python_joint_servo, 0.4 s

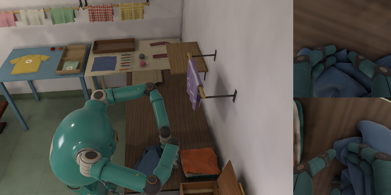R joints 100 50 -79 98 90 -83 -132, 490 -105 828, -5 -2 -100, -93 -36 5, 22, tips 0 -20 145, 12 18 146, -12 19 147. L joints 114 37 -100 95 -84 68 5, 467 20 799, -1 3 -100, 25 -97 -3, 22, tips 0 20 145, 12 -19 146, -12 -19 146. Torso joints 420. Base. Camera 376 -932 2170, 0 74 -67, 100 -4 -5
right.servo_j([1.741, 0.880, -1.376, 1.703, 1.562, -1.451, -2.308])
right.gripper.move(0.022)
right.move_thumb(0.000, -0.020, 0.145)
right.move_index(0.012, 0.018, 0.146)
right.move_middle(-0.012, 0.019, 0.147)
left.servo_j([1.991, 0.641, -1.737, 1.652, -1.475, 1.178, 0.080])
left.gripper.move(0.022)
left.move_thumb(0.000, 0.020, 0.145)
left.move_index(0.012, -0.019, 0.146)
left.move_middle(-0.012, -0.019, 0.146)
torso.move(0.420)
base.move(0.000, 0.000, 0.000)

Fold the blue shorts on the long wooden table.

right.servo_j([1.734, 0.876, -1.379, 1.699, 1.555, -1.444, -2.309])
right.move_index(0.012, 0.019, 0.147)
right.move_middle(-0.012, 0.020, 0.147)
left.servo_j([1.990, 0.642, -1.737, 1.652, -1.477, 1.176, 0.082])
left.move_thumb(0.000, 0.021, 0.145)
left.move_middle(-0.012, -0.018, 0.146)
